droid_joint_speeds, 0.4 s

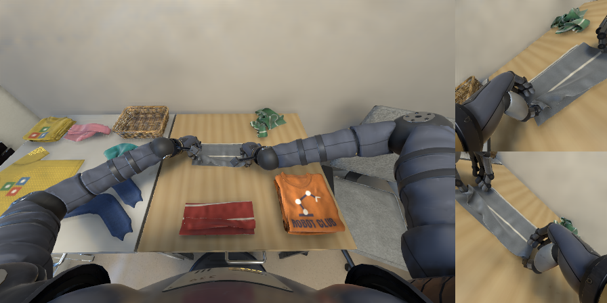R joints 85 33 -120 111 21 -55 101, 523 -76 834, 10 7 -99, 97 20 12, 32, tips 15 23 124, 21 70 125, 4 70 125, -13 70 122, -28 72 109. L joints 42 45 -63 104 31 -51 52, 562 140 833, 8 -19 -98, -97 21 -12, 32, tips 15 -23 125, 21 -70 125, 4 -70 125, -12 -71 122, -27 -72 110. Torso joints 702. Base. Head 0 52. Camera 125 0 1407, 61 0 -79, 0 -100 0

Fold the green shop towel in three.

[0.06, -0.04, -0.04, 0.04, 0.18, -0.04, -0.04, 0.67, 0.000, 0.000, 0.000, 0.000, 0.000, 0.000, 0.000, 0.000, 0.000, 0.000, 0.000, 0.000, 0.000, 0.000, 0.000, -0.01, -0.05, -0.06, 0.20, -0.16, -0.41, 0.13, 0.67, 0.000, 0.000, 0.000, 0.000, 0.000, 0.000, 0.000, 0.000, 0.000, 0.000, 0.000, 0.000, 0.000, 0.000, 0.000, 0.003, 0.000, 0.000, 0.000, 0.00, 0.00]
